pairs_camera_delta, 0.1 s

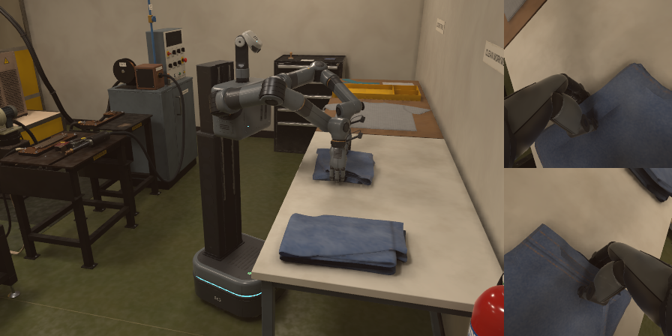R 389 31 1889, 14 66 74, -23 75 -62, 28, tips 17 26 123, 26 70 125, 6 70 124, -14 68 122. L 469 -75 2148, -10 99 -8, -25 -11 -96, 28, tips 17 -25 123, 26 -70 125, 6 -69 125, -15 -69 121. Base. Camera 1590, -2 -93 -37

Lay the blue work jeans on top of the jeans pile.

R: position x=+1 y=+0 z=+2 rotation rx=+2.1 ry=+0.3 rz=-0.8 grip=-5 thumb thumb_x=+0 thumb_y=+3 thumb_z=+0 index index_x=+0 index_y=-4 index_z=-1 middle middle_x=+0 middle_y=-1 middle_z=+0 ring ring_x=+0 ring_y=-4 ring_z=-1 | L: position x=-1 y=+1 z=+0 rotation rx=-2.0 ry=-0.1 rz=+0.4 grip=-3 thumb thumb_x=+0 thumb_y=-1 thumb_z=+0 index index_x=+0 index_y=+2 index_z=+0 middle middle_x=+0 middle_y=+1 middle_z=+0 ring ring_x=+0 ring_y=+4 ring_z=+0 | base forward=+0 left=+0 turn_left=+0.0
